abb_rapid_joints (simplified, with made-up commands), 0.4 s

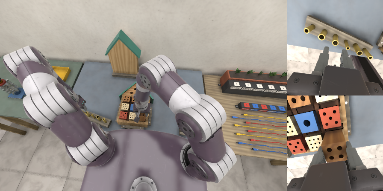R joints -44 40 34 96 -1 10 45, 314 53 972, 1 0 -100, 0 -100 0, 49. L joints 46 38 36 96 -1 10 -46, 300 438 978, 0 1 -100, 0 -100 -1, 30. Torso joints 902. Base. Camera 8 10 1760, 49 5 -87, 11 -99 0
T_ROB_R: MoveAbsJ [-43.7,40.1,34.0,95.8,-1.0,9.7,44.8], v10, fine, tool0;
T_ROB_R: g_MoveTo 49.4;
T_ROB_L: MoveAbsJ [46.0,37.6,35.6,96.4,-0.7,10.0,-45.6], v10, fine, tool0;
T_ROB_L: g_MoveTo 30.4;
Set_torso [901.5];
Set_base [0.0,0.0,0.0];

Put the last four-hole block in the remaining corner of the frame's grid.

T_ROB_R: MoveAbsJ [-43.5,40.9,33.7,95.2,0.6,10.2,43.0], v10, fine, tool0;
T_ROB_R: g_MoveTo 36.7;
T_ROB_L: MoveAbsJ [46.0,37.7,35.6,96.3,-0.6,10.0,-45.6], v10, fine, tool0;
Set_base [0.0,0.2,0.0];
